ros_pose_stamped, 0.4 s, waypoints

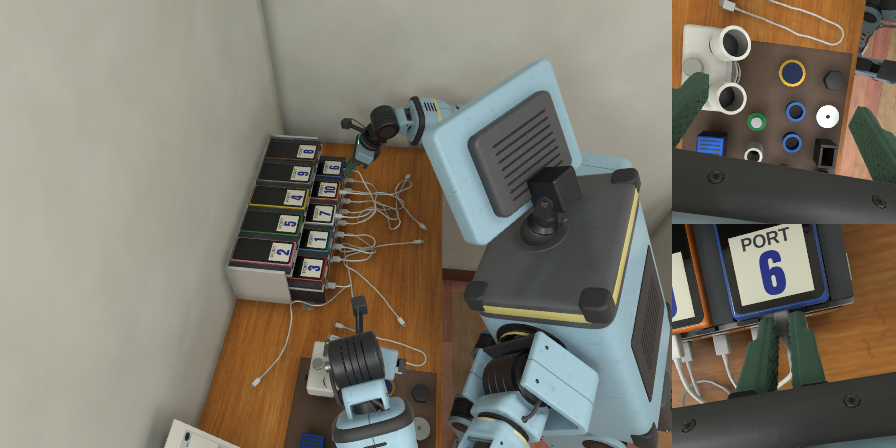R 681 -251 94, 46 17 -87, 35 -94 0, 11. L 334 335 279, 11 -40 -91, -97 -25 -1, 110. Base. Camera 181 655 1125, 33 -53 -78, -88 -48 -5
right_pose: {position: {x: 0.6813, y: -0.2511, z: 0.0940}, orientation: {x: -0.952, y: -0.169, z: -0.251, w: 0.046}}
right_gripper: {position: 0.0107}
left_pose: {position: {x: 0.3336, y: 0.3349, z: 0.2791}, orientation: {x: 0.773, y: -0.599, z: 0.167, w: 0.126}}
left_gripper: {position: 0.1096}
base: {forward: 0.0000, left: 0.0000, turn_left: 0.000}

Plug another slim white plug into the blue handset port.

right_pose: {position: {x: 0.6828, y: -0.2502, z: 0.0939}, orientation: {x: -0.950, y: -0.168, z: -0.260, w: 0.048}}
right_gripper: {position: 0.0257}
left_pose: {position: {x: 0.3353, y: 0.3353, z: 0.2784}, orientation: {x: 0.773, y: -0.599, z: 0.166, w: 0.127}}
base: {forward: 0.0003, left: 0.0001, turn_left: 0.001}
